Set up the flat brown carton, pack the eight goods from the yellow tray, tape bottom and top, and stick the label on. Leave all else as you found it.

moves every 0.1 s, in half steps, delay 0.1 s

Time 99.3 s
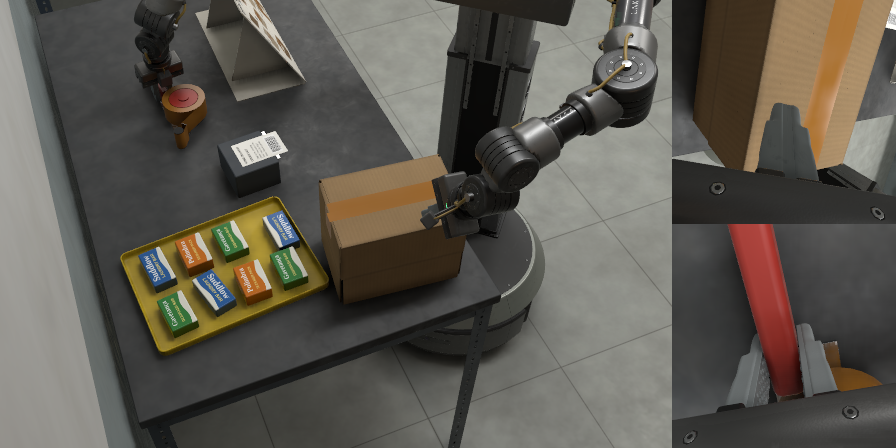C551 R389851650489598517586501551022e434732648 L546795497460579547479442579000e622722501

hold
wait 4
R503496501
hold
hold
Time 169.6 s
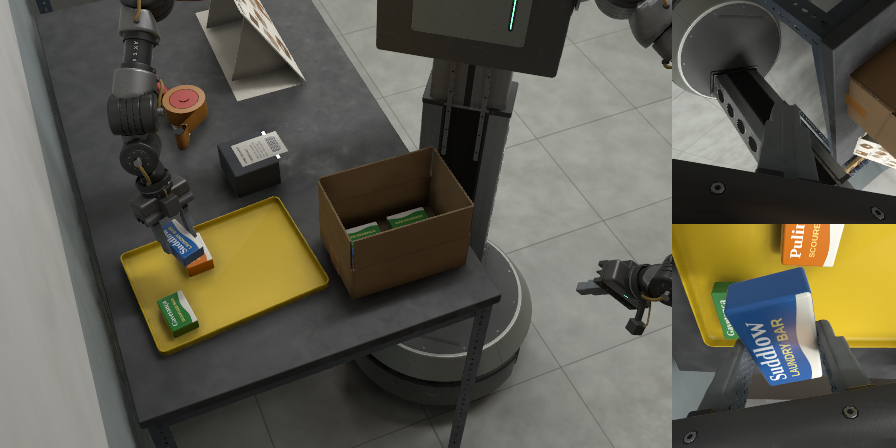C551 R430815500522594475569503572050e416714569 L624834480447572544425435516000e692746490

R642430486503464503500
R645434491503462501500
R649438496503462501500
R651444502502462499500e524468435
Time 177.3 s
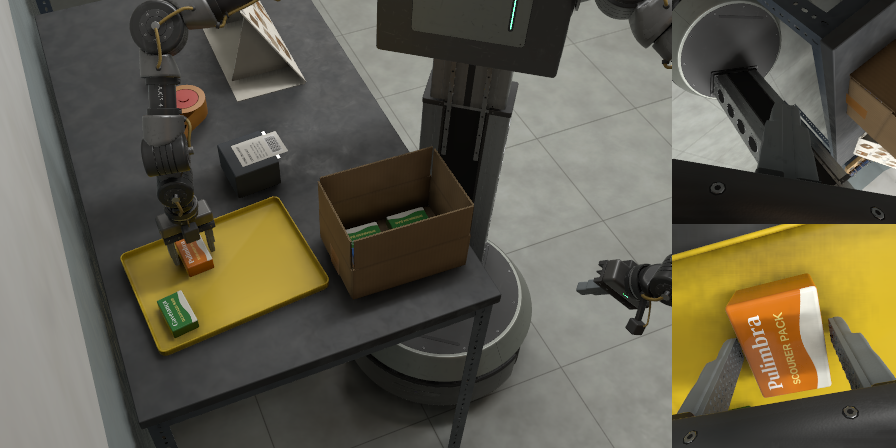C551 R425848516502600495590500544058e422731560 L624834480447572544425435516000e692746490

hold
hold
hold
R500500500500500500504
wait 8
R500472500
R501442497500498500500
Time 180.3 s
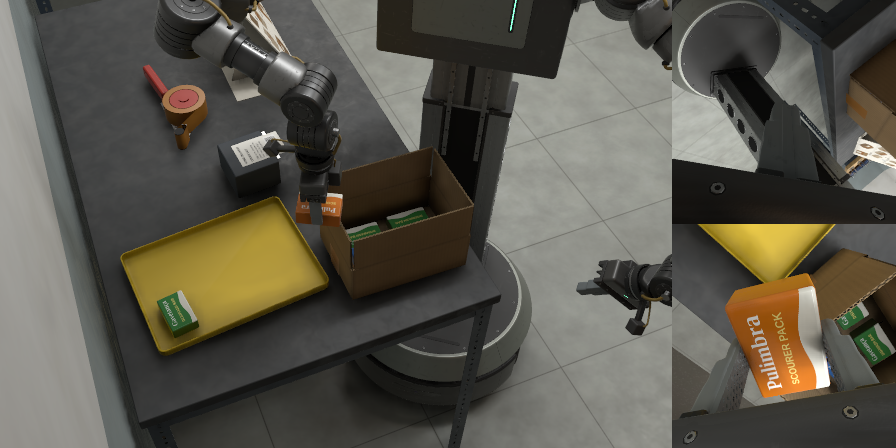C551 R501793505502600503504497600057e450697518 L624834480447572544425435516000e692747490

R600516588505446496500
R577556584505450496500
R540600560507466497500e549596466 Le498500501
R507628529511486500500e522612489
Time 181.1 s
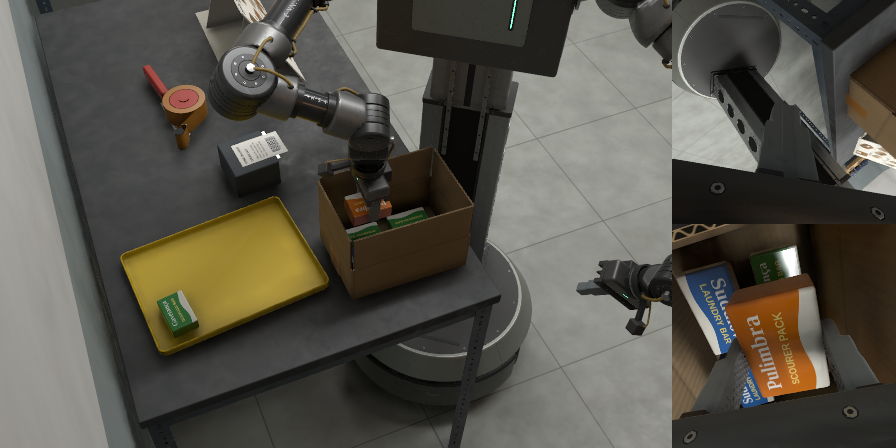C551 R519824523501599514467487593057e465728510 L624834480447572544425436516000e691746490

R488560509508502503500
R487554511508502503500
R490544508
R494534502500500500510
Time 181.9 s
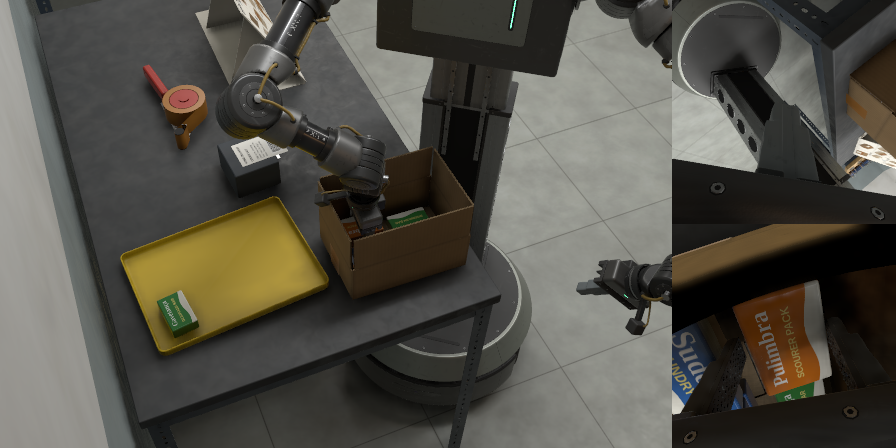C551 R516839525498598519468481593067e466738512 L624834480447572544425435516000e691746490

R500500500
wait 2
R500478496
R503452490
R506426489497500499500
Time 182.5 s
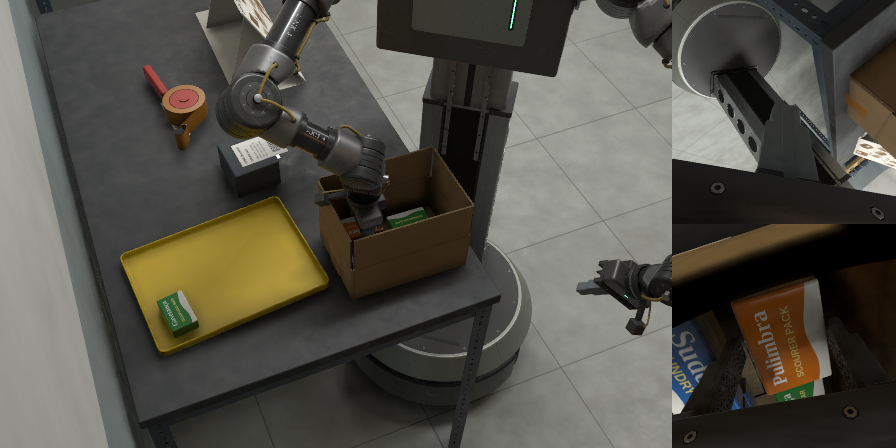C551 R516836525499598519468481593067e466735511 L624834480447572544425435516000e691746490

R510410492495500498500
R514386492490500495500e492410484
R516368492485500495500e498392484
R519358493485500495500e501378487
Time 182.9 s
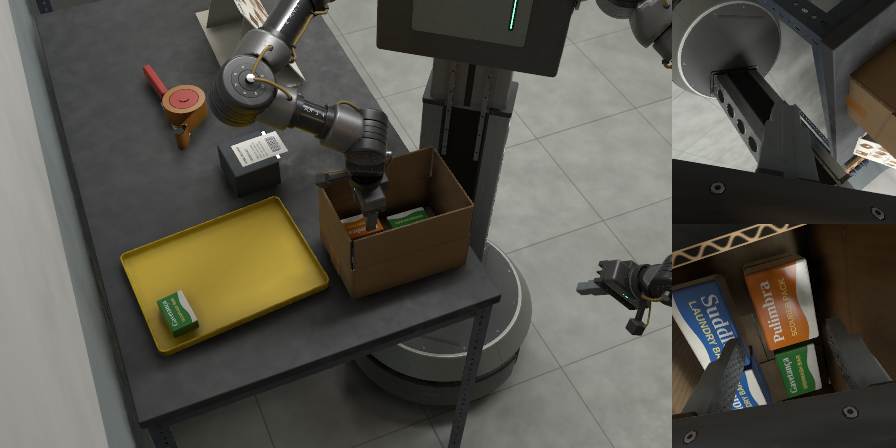C551 R518821523500599515468486594067e464724509 L624834480447572544425435515000e691746490

R514360486486506497500
R484384459486524497500
R445424431486546497500
R410466412487556494500
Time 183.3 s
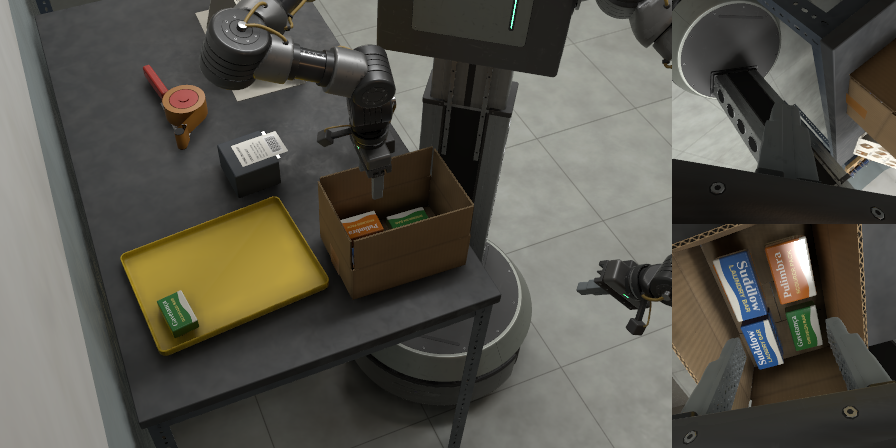C551 R518793518504600503477498597067e458699512 L625834480446572544425435516000e691746490

R389496408489554494500
R378516412491550493500e401514583
R376524419491548493500e410518584
R378528427488546492500
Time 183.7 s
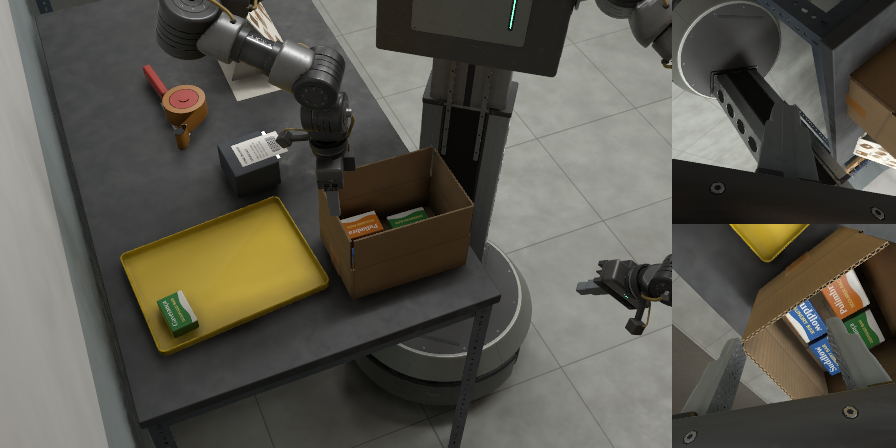C551 R497792501508600494513505599067e439700528 L624834480447572544425435516000e692746490

R374532435488546492505
R369536444490544491500
R364540448492544490500
R366542453491544488500
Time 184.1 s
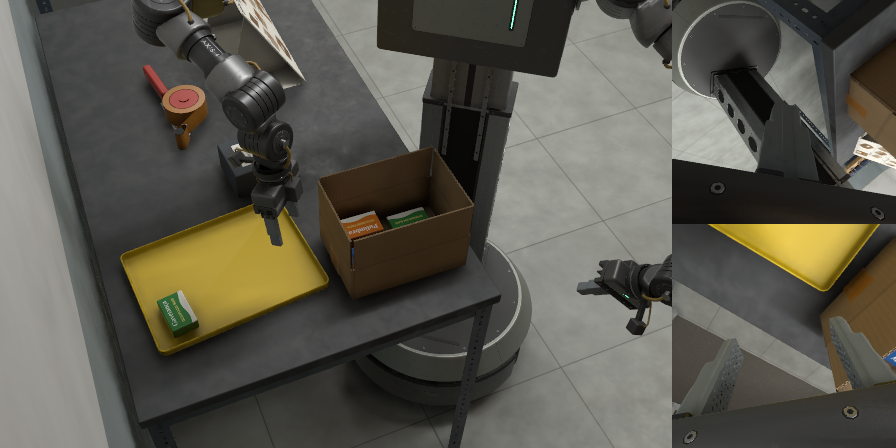C551 R472798489511598485542509590072e427706542 L624834480447572544425435516000e692746490

R364542458491546488500
R362540465490546487500
R361540472492546486500e482528537
R364542480492546484500
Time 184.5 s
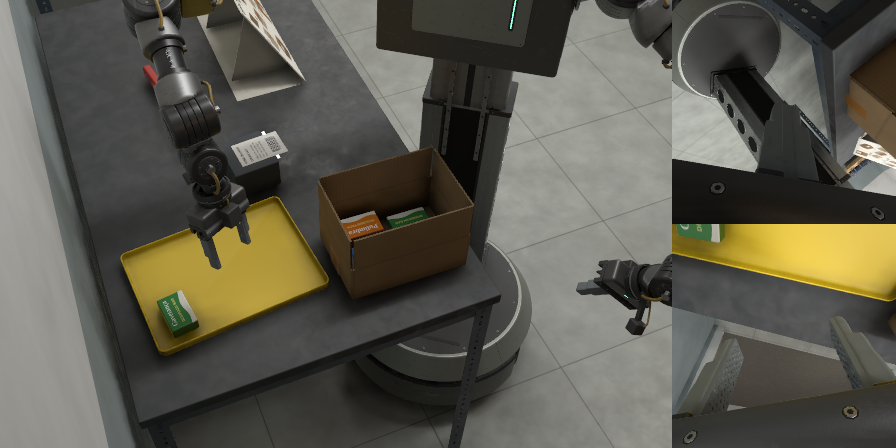C551 R446806481514596477568508573072e422713552 L624834480447572544425435516000e692746490

R370540486492546484500
R397532495492542484500
R428520498495536487500
R461510500496522491500
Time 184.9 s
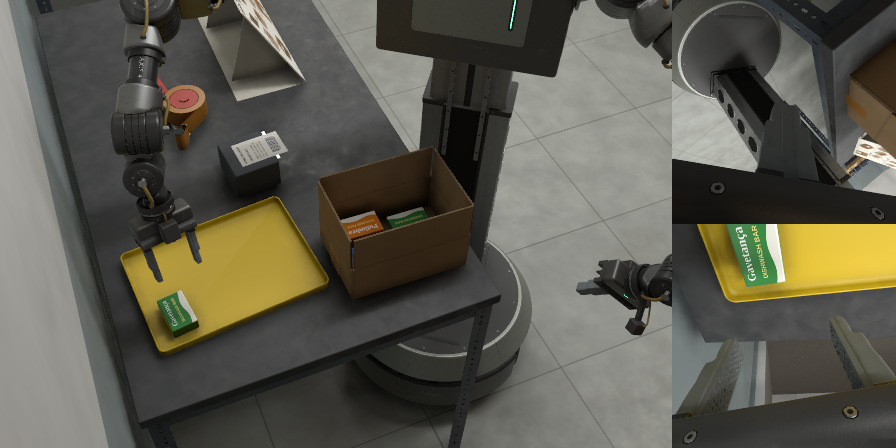C551 R425812479516594469585503553072e421717555 L624834480447572544425435516000e692746490

hold
hold
hold
hold
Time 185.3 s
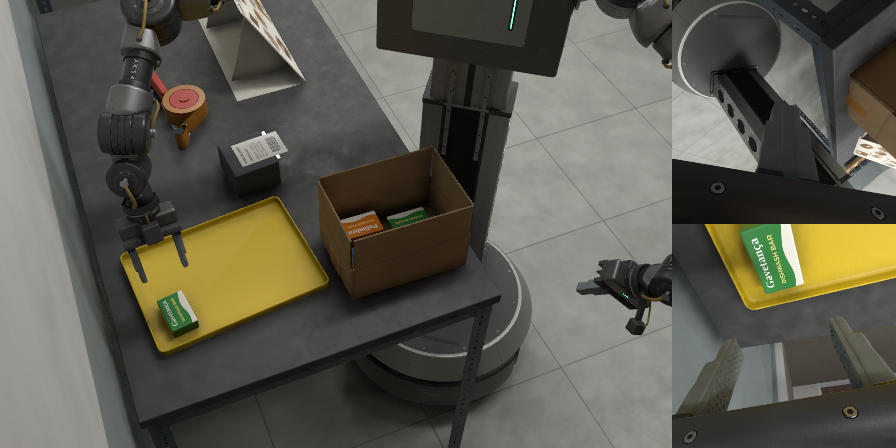C551 R420813479517593466590500544072e421719557 L624834480447572544425435516000e692746490

hold
R501524497
R501550497500498500500
R502584495500494500500
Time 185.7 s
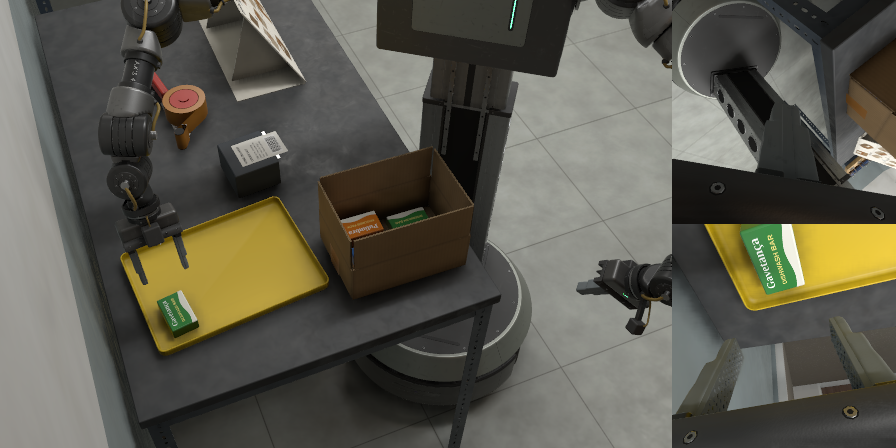C551 R420816479517593466590500544072e421720556 L624834480447572544425435516000e692746490

R502604493500492500500
R502610495
R501602497500496500500
R499578498
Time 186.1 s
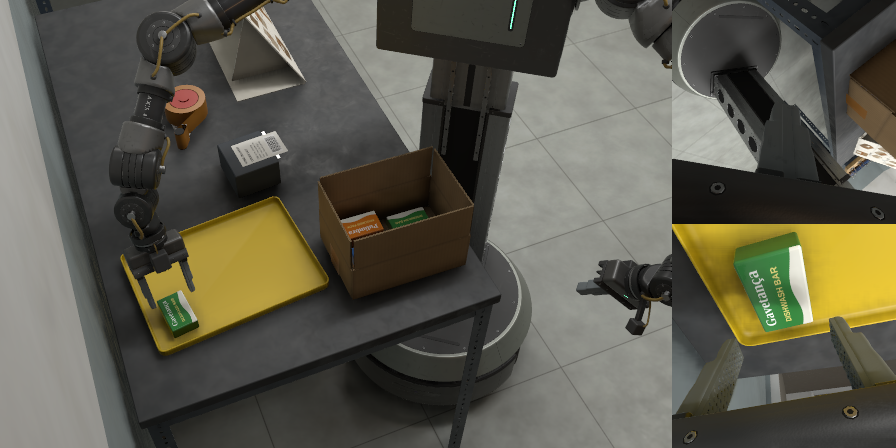C551 R420837478518593467588499548072e429735547 L624834480447572544425435516000e692746490

R500558500
R500542500
R501538502
R502524499
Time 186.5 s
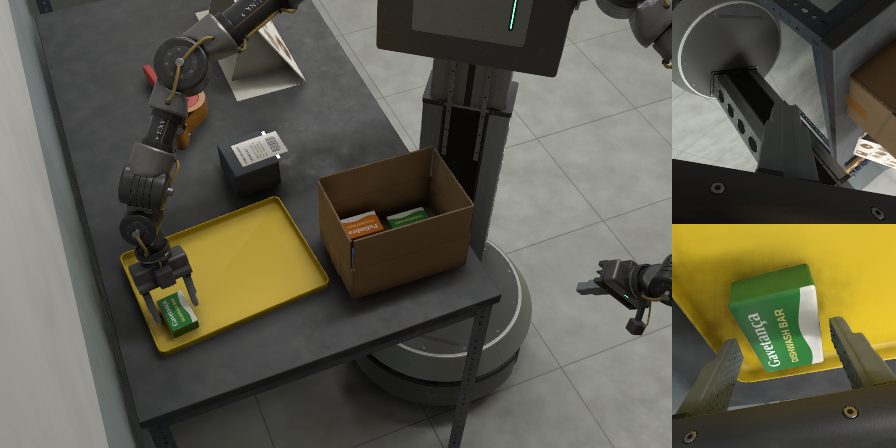C551 R420847478519593467587500549072e434743544 L624834480447572544425435516000e692746490

hold
R499500498
R498498501499500503476
hold
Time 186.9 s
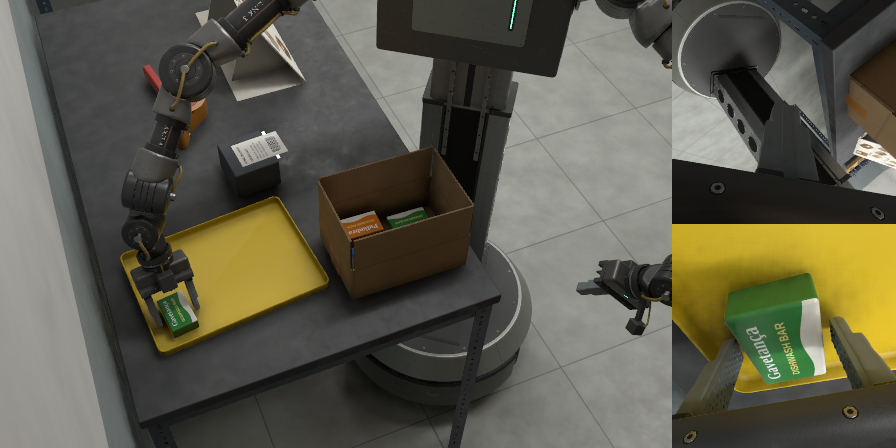C551 R420849478518593467587500549067e435744544 L624834480447572544425435516000e692746490

R500500500500500500500
hold
hold
hold
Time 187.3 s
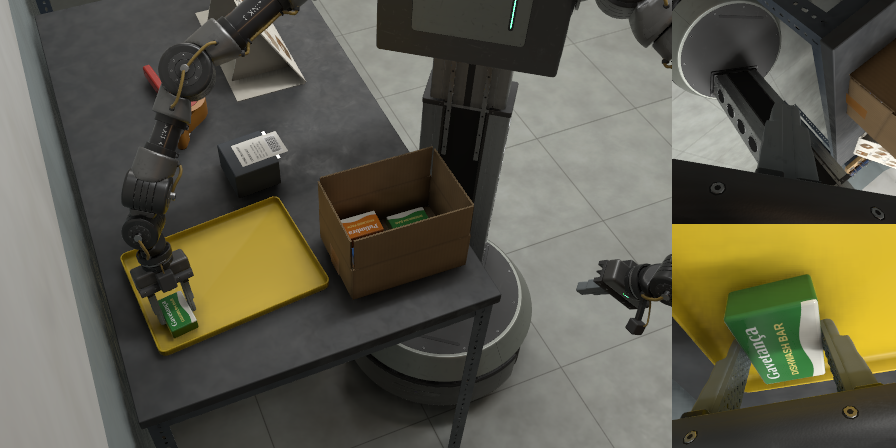C551 R420849478518593467587500549056e435744544 L624834480447572544425435516000e692746490

R500474500
R503444501500498500500
R516410502501490502500
R539396506503480503500
R571392507506472504500
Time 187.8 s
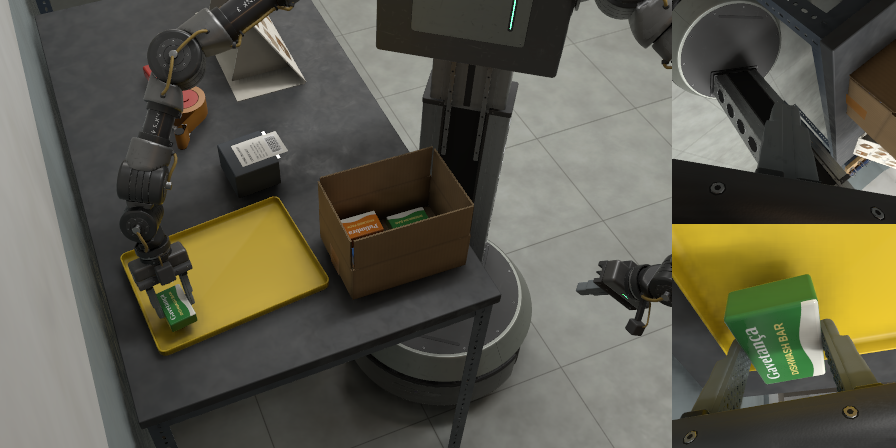C551 R422837478518593468585501552056e427732548 L624834480447572544425435515000e692746490

R599398507506466504500
R619408510506462504500
R625416514506462504500e497436486
R632424520508462503500
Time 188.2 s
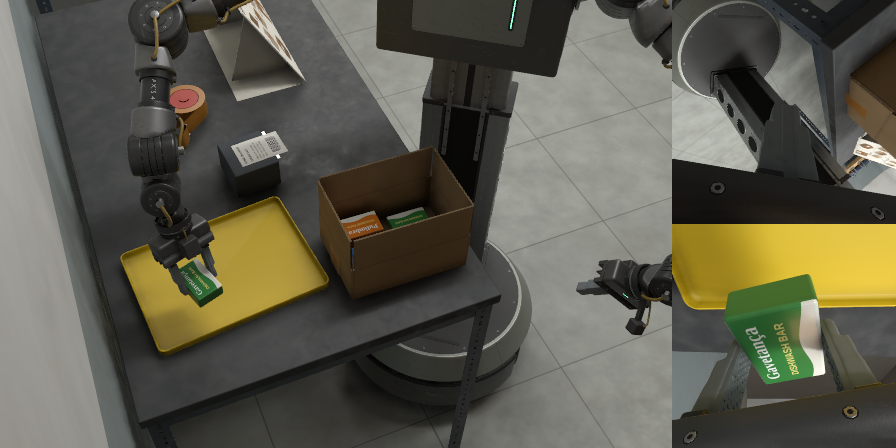C551 R441818479521595475572502569056e424718549 L624834480447572544425435515000e692746490

R636430525507462502500
R638436530506462500500
R638438535504462500500
R638444541504462500500
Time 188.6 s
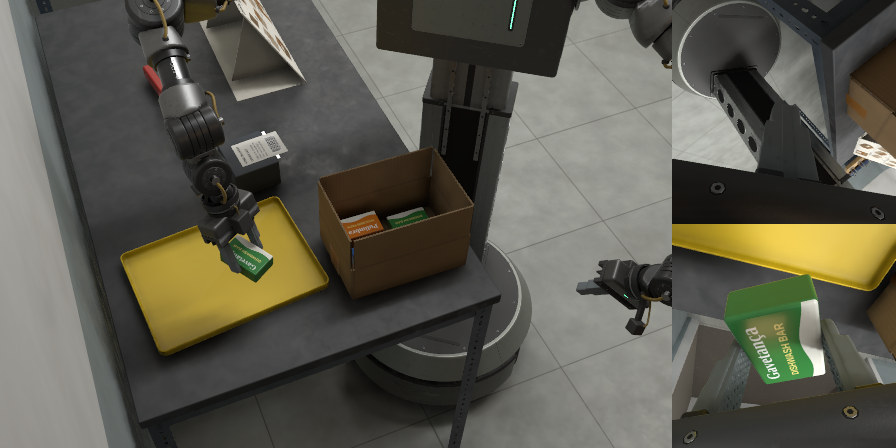C551 R463807483524596484555500583056e426712545 L624834480447572544425435515000e692746490

R638446547504462499500
R636450552506462498500
R635454559506460498500e546472441
R635460566505460496500e549470438
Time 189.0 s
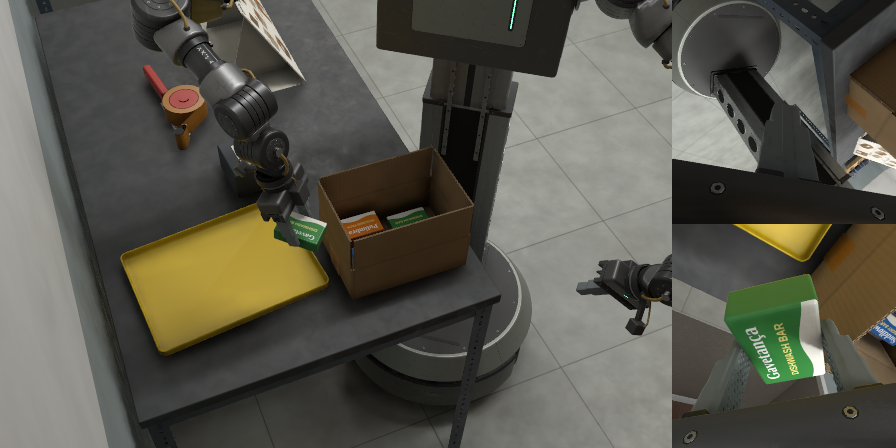C551 R493795493527596493530498595056e433705534 L624834480447572544425435516000e692746490

R634466575505458496500
R630472581504458494500
R626480588504458494500
R620492595503458492500
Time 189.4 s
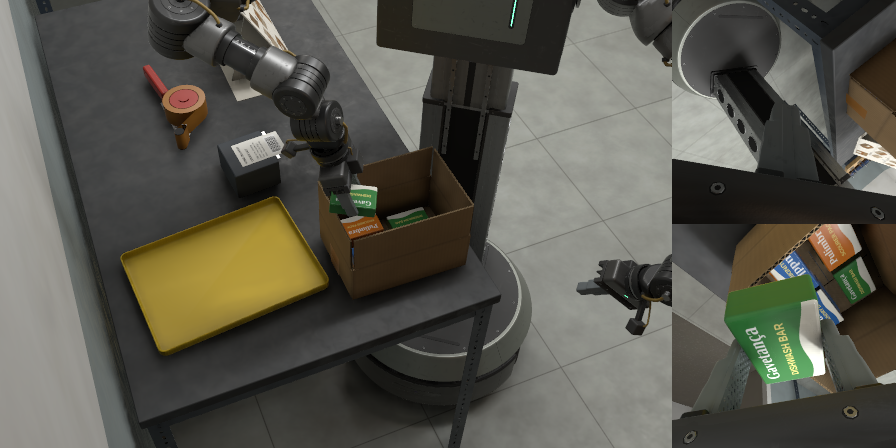C551 R518789507530595503503496600056e445702522 L624834480447572544425435516000e691746490

R611510599503456490500e579524437
R593546595505458490500
R567582579505464492500
R540616553507476495500
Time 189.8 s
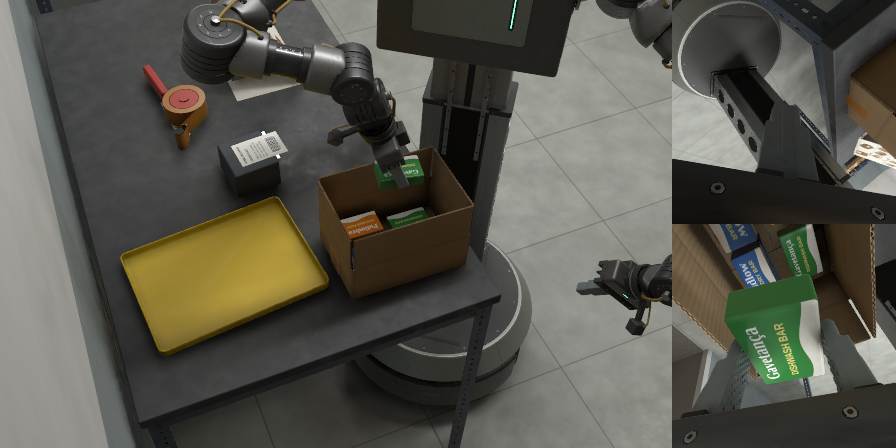C551 R536792523532594513477495597056e456707513 L624834480447572544425435515000e692747490

R516636530508490499500
R505638518510498503500e518616514
R501626515510500503500e517594517
R503600514508500503500
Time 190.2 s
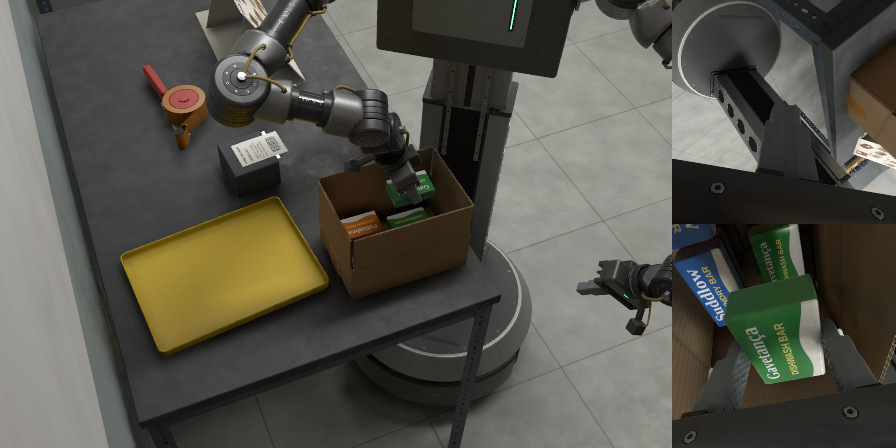C551 R542819531532592522467489594056e464735512 L624834480447572544425436516000e692746490

R503576514508502503500
R503558514508502503500
R501552513507500502500
R501542508504500500500
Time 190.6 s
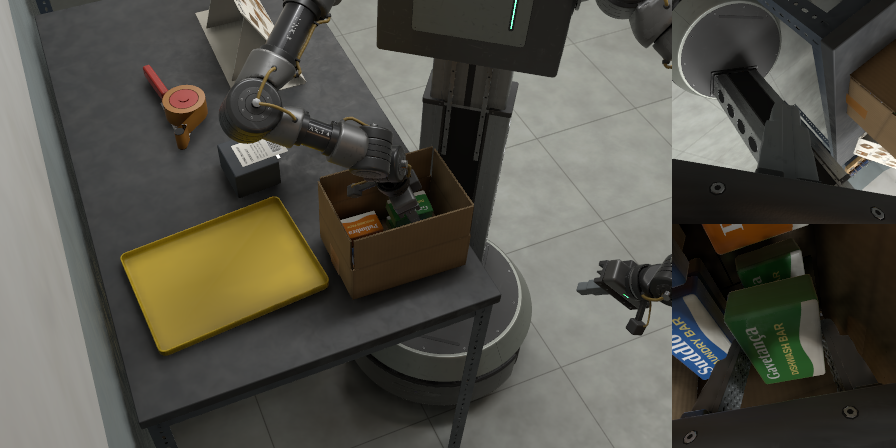C551 R543834534530591527468482593056e467745515 L624834480447572544425435516000e692746490

R501532504503500501510
R501518502501500502508
hold
hold
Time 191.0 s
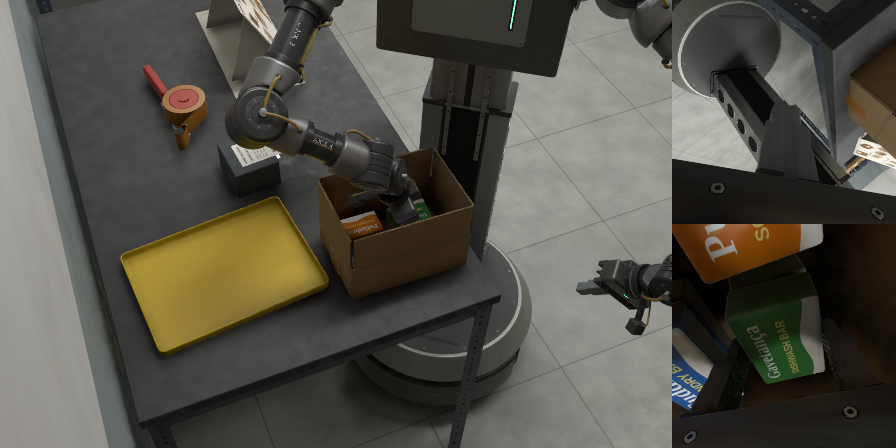C551 R543840535529591529468481593065e468748515 L624834480447572544425435516000e692746490

hold
hold
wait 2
R493478492 L495496498489508504500
R486452486499500498500 L489492494476518511500
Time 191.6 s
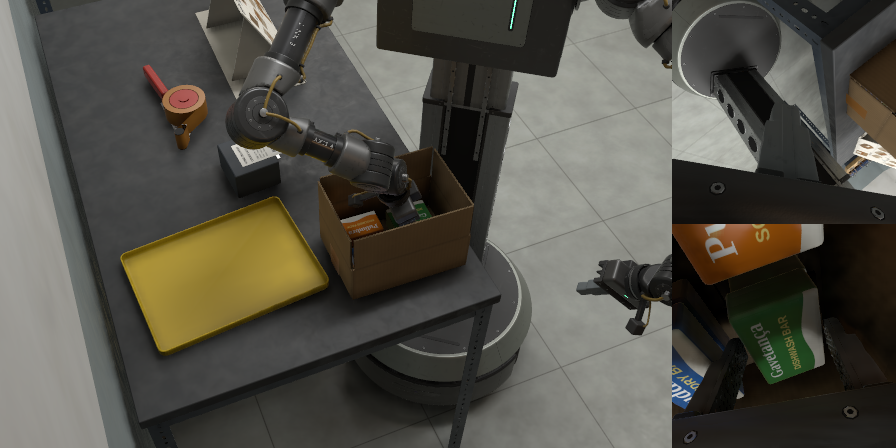C551 R543840534529591529468481593064e468748515 L624834480447572544425435516000e692746490

R486420482495500498500 L474482493461532515500
R494400485492500497500 L458472492449542518500
R499374487488500496500 L443460490441550519500
R501358487485502495495e476390482 L436456489438554518500
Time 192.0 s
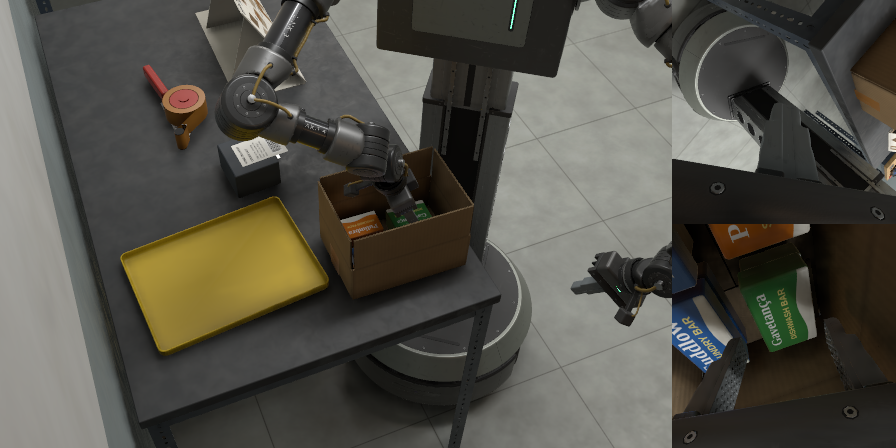C551 R541826531530592526468484593064e464738513 L620831479447577537437436544000e694744491

R500348478486506497500e480370482 L431452488436556516500
R495356465489514498484 L427450490438558511500
R477388430491536505500 L425446488439560509500
R456428391493556509490 L422446487440560506500
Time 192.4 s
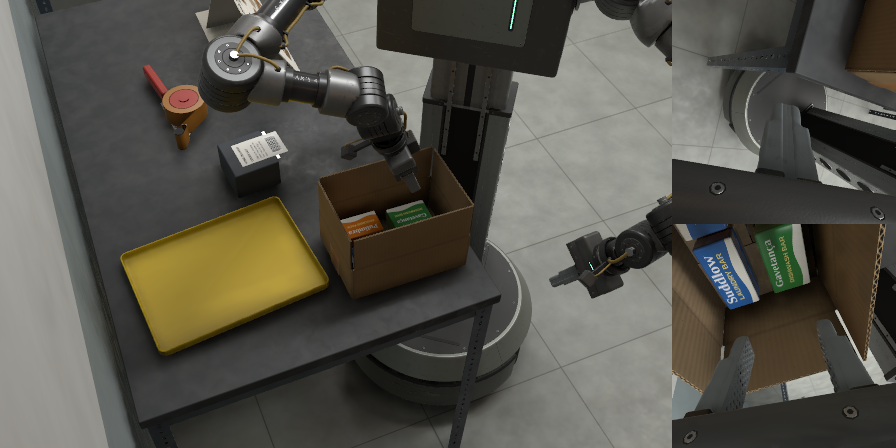C551 R540795526533593514474495596048e458710511 L605821477450584520472463589000e691741486

R440468362495568508500 L424448487441560502500e453484456
R432492353496570506489 L422448487440562500500e440482450
R430510351495570504500 L424446487441564497500
R428518354493568503495e474506516 L427448488443564492500
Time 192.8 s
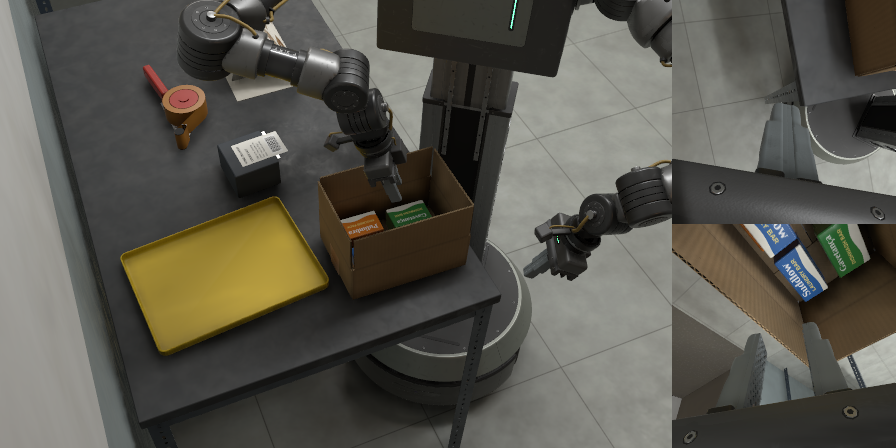C551 R530789504531595499512497599026e452704516 L592812474454588506508497600000e683739480

R429522356491568499500e485516512 L430448486444564489500
R426522353490568495490e487520510 L431450488446564487500
R425524357491570493500 L440458489449562483500
R430516362488568492489 L446460489452558482500
